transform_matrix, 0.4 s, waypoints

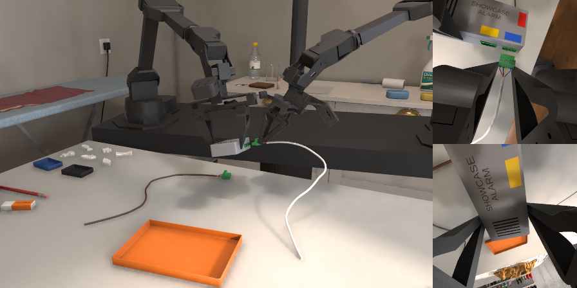R 444 -79 908, 21 20 -96, -3 98 20, 56. L 372 -12 904, 15 -47 -87, -98 7 -21, 20. Camera 1199 126 1172, -91 -28 -32, -29 96 -1
right matrix: -0.977 -0.026 0.213 0.444 0.018 0.979 0.205 -0.079 -0.213 0.204 -0.955 0.908; gripper: 0.056
left matrix: -0.155 -0.976 0.153 0.372 -0.881 0.066 -0.469 -0.012 0.447 -0.207 -0.870 0.904; gripper: 0.020

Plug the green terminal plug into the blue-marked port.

right matrix: -0.977 -0.026 0.212 0.444 0.019 0.978 0.206 -0.079 -0.213 0.206 -0.955 0.908; gripper: 0.051
left matrix: -0.154 -0.975 0.164 0.369 -0.888 0.063 -0.456 -0.021 0.434 -0.215 -0.875 0.902; gripper: 0.016
